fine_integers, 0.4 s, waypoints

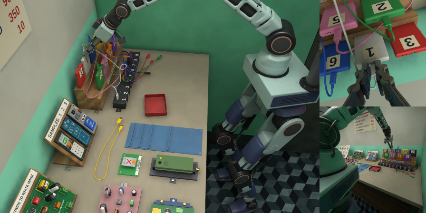R 783 -248 235, 61 -19 -77, 29 96 0, 11. Base. Camera 676 949 1044, -13 -69 -71, -98 18 0
78264,-24771,23464,3617,24266,-1319,1122,0,0,0

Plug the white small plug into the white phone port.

78174,-24738,21553,3633,24368,-1304,0,1,11,0
